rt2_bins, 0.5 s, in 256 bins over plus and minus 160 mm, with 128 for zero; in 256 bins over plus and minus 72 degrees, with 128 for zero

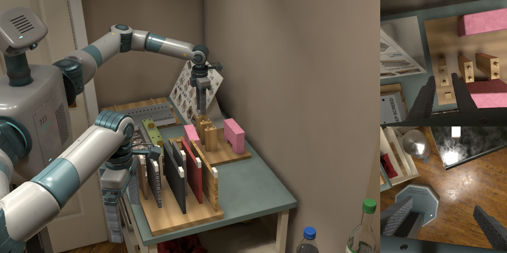R 439 -282 380, 0 0 -100, 0 -100 0, 128. L 454 694 163, 0 0 -100, 49 -87 0, 34. Base. Camera 785 -1100 1146, -18 84 -51, 98 19 -4

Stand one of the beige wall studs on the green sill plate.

0 128 128 128 128 128 128 0 128 128 93 128 128 128 187 128 128 128
